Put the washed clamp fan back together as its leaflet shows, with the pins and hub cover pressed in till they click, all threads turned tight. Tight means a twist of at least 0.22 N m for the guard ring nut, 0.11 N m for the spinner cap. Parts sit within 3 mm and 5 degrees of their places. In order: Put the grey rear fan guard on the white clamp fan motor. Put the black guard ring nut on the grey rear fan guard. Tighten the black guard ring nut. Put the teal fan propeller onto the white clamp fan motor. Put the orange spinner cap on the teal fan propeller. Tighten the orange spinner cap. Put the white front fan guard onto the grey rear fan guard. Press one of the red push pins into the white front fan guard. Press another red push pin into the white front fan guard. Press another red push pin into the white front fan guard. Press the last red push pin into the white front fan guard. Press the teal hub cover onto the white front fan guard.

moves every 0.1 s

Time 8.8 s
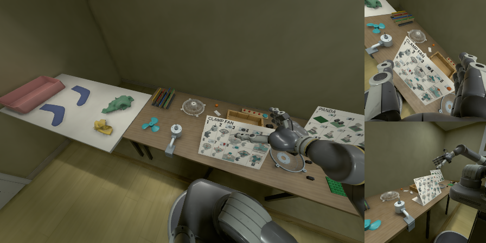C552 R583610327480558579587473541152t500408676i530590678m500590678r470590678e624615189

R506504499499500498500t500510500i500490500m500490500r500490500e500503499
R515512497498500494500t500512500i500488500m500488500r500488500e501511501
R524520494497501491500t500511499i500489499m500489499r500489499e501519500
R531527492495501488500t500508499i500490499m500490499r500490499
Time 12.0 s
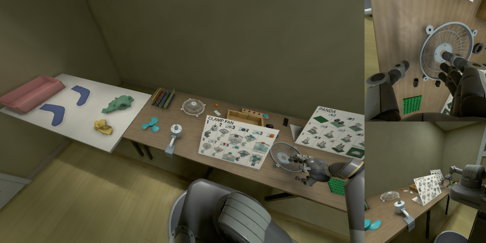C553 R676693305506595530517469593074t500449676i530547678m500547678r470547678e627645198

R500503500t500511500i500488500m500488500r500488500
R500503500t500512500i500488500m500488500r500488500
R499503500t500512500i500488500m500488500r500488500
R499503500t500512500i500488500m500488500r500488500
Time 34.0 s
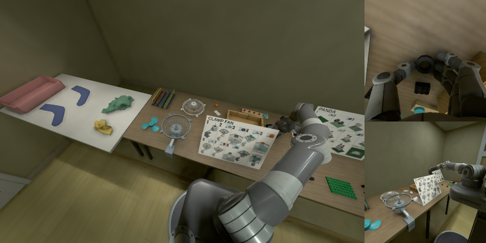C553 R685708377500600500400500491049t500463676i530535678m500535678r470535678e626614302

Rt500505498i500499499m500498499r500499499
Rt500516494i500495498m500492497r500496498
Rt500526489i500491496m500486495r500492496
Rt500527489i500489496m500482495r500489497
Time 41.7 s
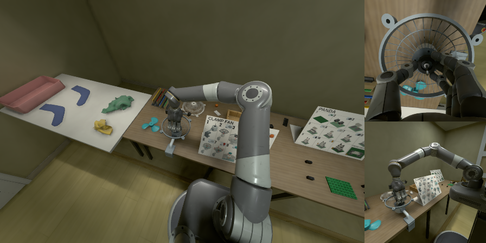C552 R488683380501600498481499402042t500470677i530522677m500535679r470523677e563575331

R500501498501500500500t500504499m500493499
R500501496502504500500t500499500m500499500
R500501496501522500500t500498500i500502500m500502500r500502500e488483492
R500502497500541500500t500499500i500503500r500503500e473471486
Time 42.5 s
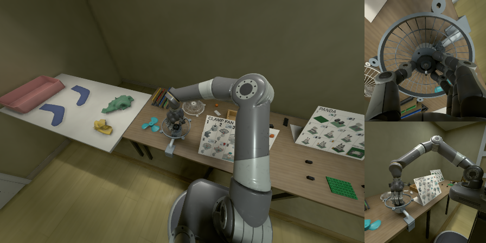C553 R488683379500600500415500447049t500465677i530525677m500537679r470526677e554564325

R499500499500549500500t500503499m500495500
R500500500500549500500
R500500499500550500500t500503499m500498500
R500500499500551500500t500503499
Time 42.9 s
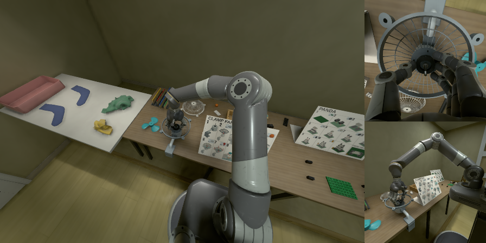C553 R488683379500600500404500530044t500466677i530525677m500533679r470526677e549560323

R500500500500551500500m500497500
R499500500500551500500
R499500500501551500500t500504499e490494495
R500500500501551500500m500497499
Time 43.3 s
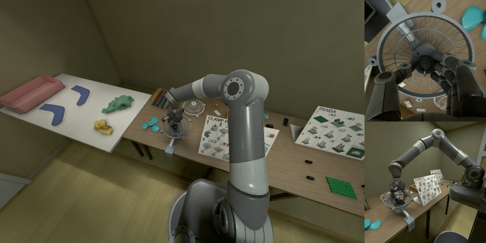C552 R488684379501600500454500589044t500466677i530525677m500533679r470526677e544557321

R500499500500551501500
R499499500500551501500m500496499
R499500500500551500500t500505499
R500500501500552500500
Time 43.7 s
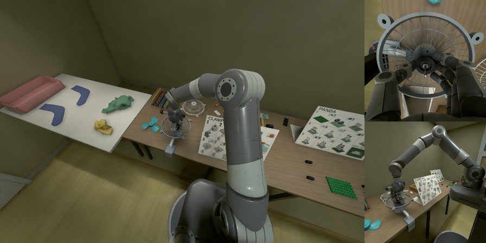C553 R488684379500600500531500595043t500466677i530525677m500533679r470526677e538555318

R500500501500552500500
R500500500501551500500e487496494
R500499500501551499500t500505499m500495499
R501499501500551500500
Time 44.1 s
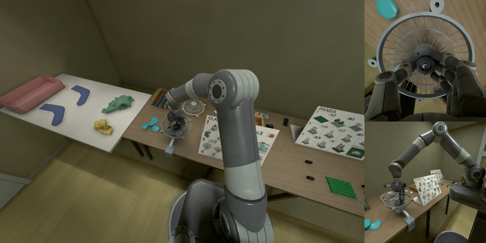C553 R488684379500600500590500544043t500467676i530525677m500533679r470526677e531553315

R501500501500551500500
R501500500500551500500t500504499i500501500m500495499r500501500
R501500500500551500500t500494500i500512501m500504499r500512501
R501500500500551500500t500493499i500513501m500505499e486498494
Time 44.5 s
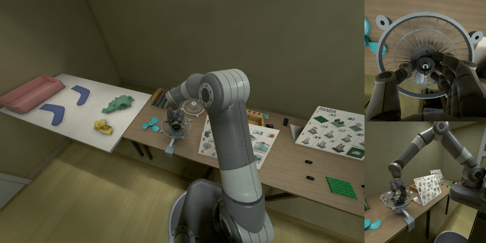C553 R488684379500600500594500467044t500466676i530528677m500533679r470528677e524552312

R501499500500536500500t500493499m500505499r500510501
R500500500500514499500t500495499m500504499r500505500
Ri500502500m500502500
Rt500499500
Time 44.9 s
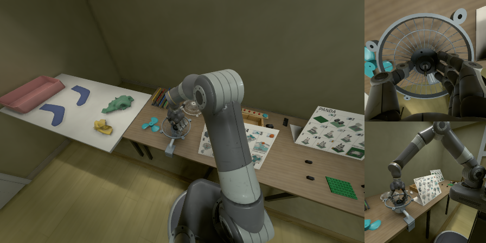C553 R488684379500600500578500438057t500459676i530538678m500539678r470538678e522552311

Ri500501500
R500499499500483500500
R500500499500461500500
R501500500500449500500
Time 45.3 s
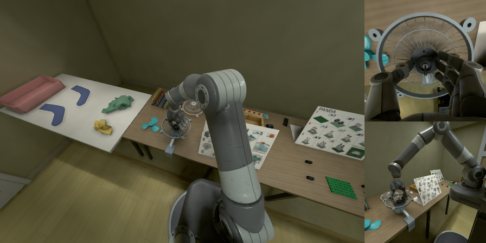C553 R488684379501600500593499463057t500459676i530539678m500539678r470539678e524552312

R501500500500446500500e520502508
R500500500500447501500
R500500500500447501500
R500500500500446500500
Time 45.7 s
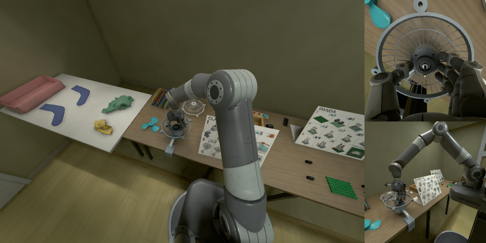C553 R488684379500600500594500534057t500459676i530539678m500539678r470539678e532553315

R500500500500447500500
R500499500499447500500
R501499500499447500500
R500500500500448500500e516507508
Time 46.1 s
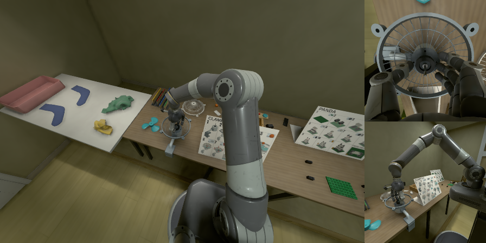C553 R488684379500600500528500596057t500459676i530539678m500539678r470539678e538555318

R500501500500449500500
R501500500500449500500
R500500500500449500500
R500500500500449500500
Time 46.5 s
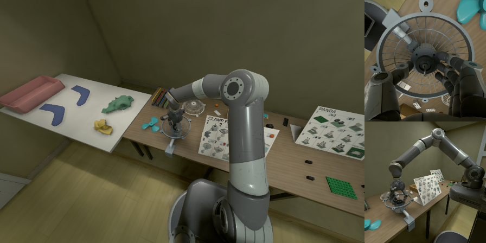C553 R488684379500600500460500592057t500459676i530539678m500539678r470539678e544558321

R500500500500449500500
R500500500500450500500
R500500500500450499500e513509507
R501500500500450499500
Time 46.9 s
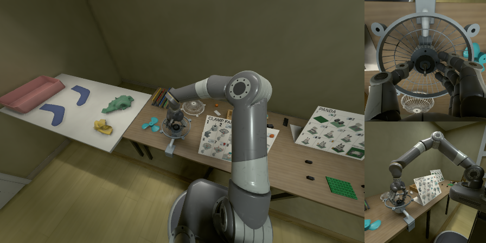C553 R488684379500600501407500536057t500459676i530539678m500539678r470539678e550561324

R501500500499450500500e515511507
R500500500499451500500
R500500500500452500500
R499500499500452500500
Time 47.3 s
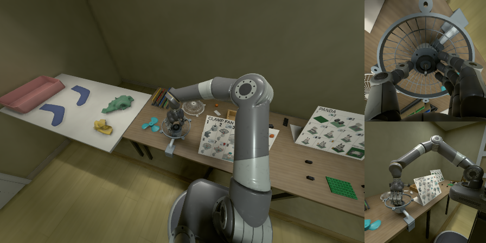C553 R488684379500600500412500452057t500459676i530539678m500539678r470539678e555565326

R500500499500451500500e509508505
R500500500500451500500t500501500i500499500m500498500r500498500
R501501500500452500500t500510500i500495500m500495500r500495500e511511505
R500500500500452500500t500506500m500495500
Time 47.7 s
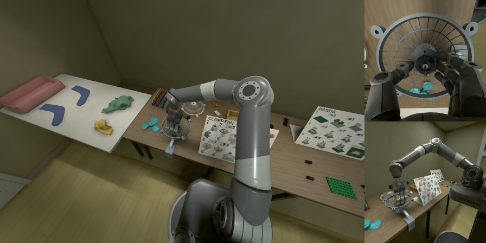C552 R488684379500600500469500405054t500460676i530537678m500537678r470537678e559569328

R500500500500476500500i500495500m500495500r500495500e497498499
R499500499500517500500t500504500i500495500m500495500r500495500e477480490
R499500499500545500500t500501500i500500501m500499500r500499500e462470483
R500499500500552500500t500511498i500496499m500495499r500495499e464474483
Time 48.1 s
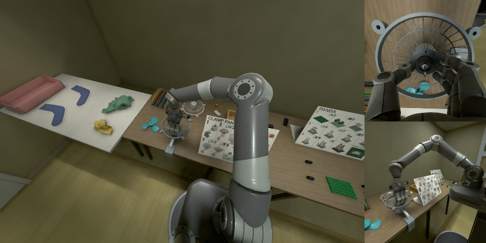C553 R488684379500600500459500409045t500465676i530532678m500533678r470532678e551562324

R501498501500552500500t500522493i500491497m500490497r500491497
R501499500500552500500t500527490i500487496m500487496r500488496
R500499499500552500500t500520493i500493498r500493498
R498498498500551500500t500516495i500496500m500485497r500496500
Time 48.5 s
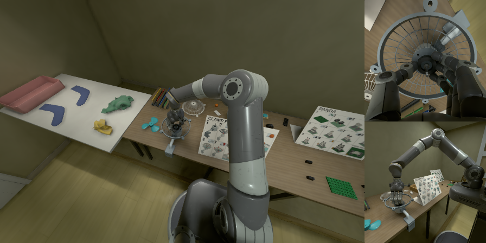C553 R488684379500600500406500467041t500471675i530522675m500535678r470522675e542557320

R497498498501551499500t500511497i500501501m500487498r500501501
R496498499501552499500t500508498i500503501m500489498r500503501
R497498499500553500500t500506499i500504502m500491499r500505502
R497499500500554500500t500505499i500505502m500493499r500505502
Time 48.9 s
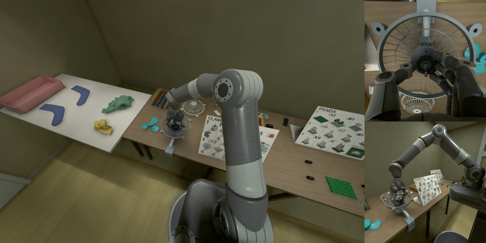C553 R488684379500600500411500545042t500468676i530524676m500534678r470524676e536554317

R498499500500554500500t500505499i500504501r500504501
R498499500500554500500t500504499m500494499
R499499500500554500500i500502500m500495499r500502500
R499499500500554500500m500494499
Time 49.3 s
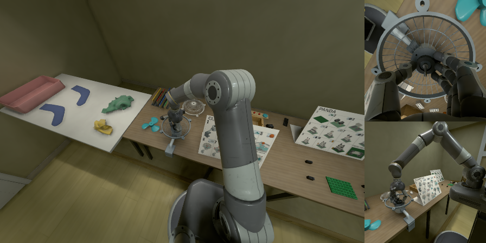C553 R488684379500600500475500597043t500467676i530528677m500533678r470528677e529553314

R499499500500554500500t500507498
R499499501501553500500t500508498i500499500m500493499r500499500
R500499501501553500500t500509498
R500499501500554500500
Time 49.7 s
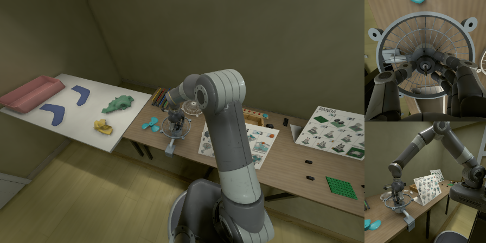C552 R488684379500600500545500589043t500467676i530528677m500533678r470528677e521551311

R500499501500554500500t500508498
R500499501500554500500t500507498m500494499
R501499501500554500500t500506498i500501500r500501500
R501500501500554500500
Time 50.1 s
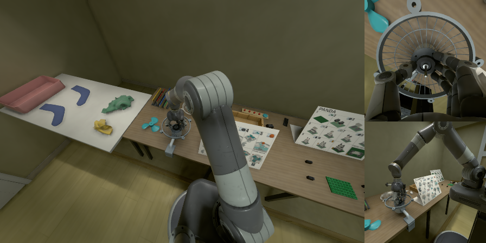C553 R488684379500600500599500515043t500467676i530527677m500533679r470527677e514552307

R501500501500553500500t500505498
R501499500500554499500t500505499
R501499500500554499500t500504499m500496499e484503493
R501500500500553500500t500501500m500499500
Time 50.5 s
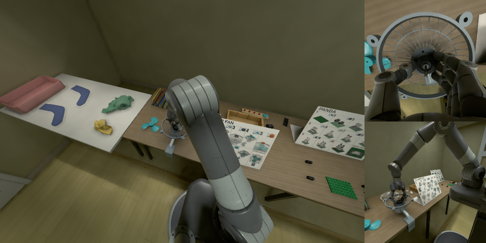C553 R488684379500600500578500437043t500467676i530528677m500534679r470528677e506553304

R502500500500547500500t500499500i500501500m500501500r500501500
R501499499500526500500t500497500i500503500m500502500r500503500
R500500499500507500500t500496500i500504500m500504500r500504500
Rt500495500i500507500m500505500r500507500
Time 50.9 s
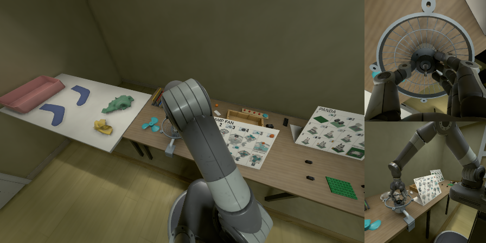C553 R488684379500600500543500410047t500465676i530530677m500535679r470530677e502554302

Rt500494499i500508500m500504499r500508500
Rt500496500r500506501
R500500500500488500500r500504501
R500500500500468500500
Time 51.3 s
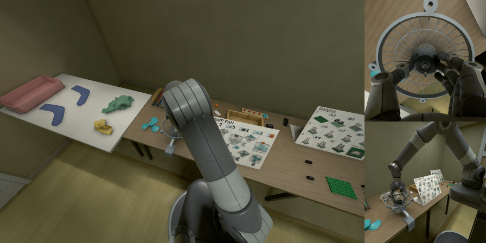C552 R488684379500600500550500413057t500459676i530538677m500540678r470538678e503554303

R501499500500454500500i500501501
R500499500500449500500m500499500
R500500500500449500500
R500500500500450500500
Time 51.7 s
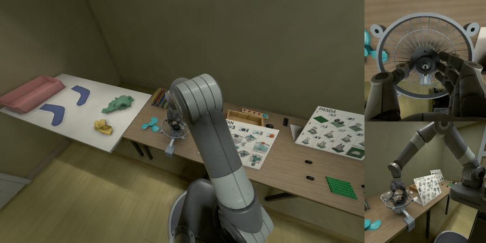C553 R488684379500600500596500471057t500459676i530539678m500539678r470539678e510552306

R500500500500450500500
R501499499500450500500
R501499499499450500500
R500500500499450500500
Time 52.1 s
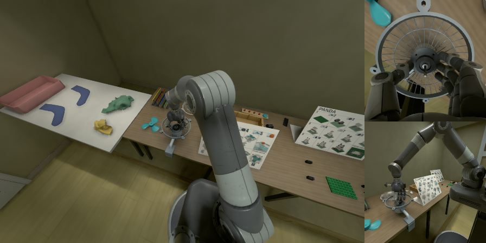C552 R488684379501600500588499547057t500459676i530539678m500539678r470539678e517552309

R500500501500450500500
R500500500500450501500
R500500499499450500500
R501500500500449500500
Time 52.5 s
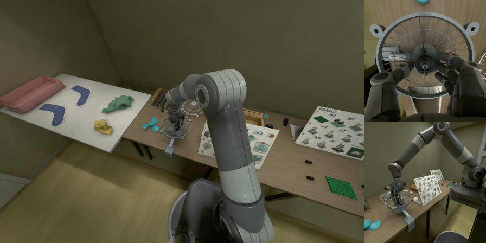C552 R488684379500600500530500596057t500459676i530539678m500539678r470539678e523552312

R500500500500449500500
R500499500499450500500
R500500500499450500500
R500501500500450500500
